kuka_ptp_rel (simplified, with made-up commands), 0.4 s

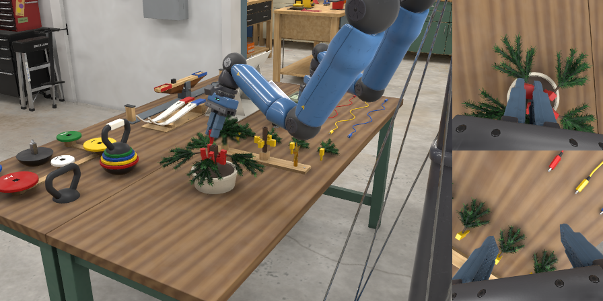R joints 36 21 87 5 -102 -172, 495 -496 160, 13 0 -99, -67 -74 -9, 94. L joints -20 24 91 -24 -111 -94, 573 121 225, 17 34 -93, 96 -27 8, 13. Torso joints 778. Base. Camera -234 1297 763, 50 -77 -39, -84 -54 -1

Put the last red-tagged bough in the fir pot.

R: PTP_REL {A1 -0.03, A2 -0.07, A3 0.17, A4 -0.02, A5 -0.07, A6 0.03}
L: PTP_REL {A1 -7.86, A2 10.71, A3 -24.51, A4 -0.04, A5 5.99, A6 11.18}
L: GRIP(0.0)
